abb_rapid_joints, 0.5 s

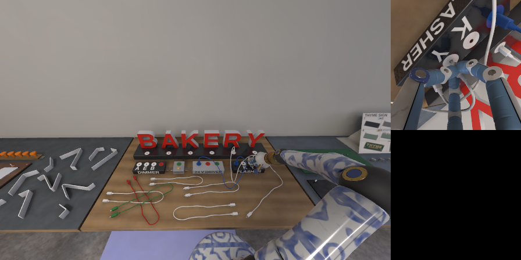R joints 69 46 47 103 -7 18 -51, 589 -232 64, 58 15 -80, 76 25 60, 2, tips 0 -4 142, 11 3 145, -11 3 145. Torso joints 521. Base. Camera 28 149 715, 82 -2 -58, -2 -100 0
MoveAbsJ [69.1,46.0,46.6,102.7,-7.0,18.0,-51.1], vmax, fine, tool0;
g_MoveTo 2.0;
Set_thumb [0.0,-4.5,142.3];
Set_index [11.1,2.9,144.9];
Set_middle [-10.7,2.8,145.0];
Set_torso [521.2];
Set_base [0.0,0.0,0.0];

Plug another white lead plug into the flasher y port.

MoveAbsJ [68.5,47.5,45.6,102.6,-7.5,16.9,-51.4], vmax, fine, tool0;
g_MoveTo 9.6;
Set_thumb [0.0,6.3,135.4];
Set_index [-13.2,-7.9,127.9];
Set_middle [13.6,-7.9,127.9];
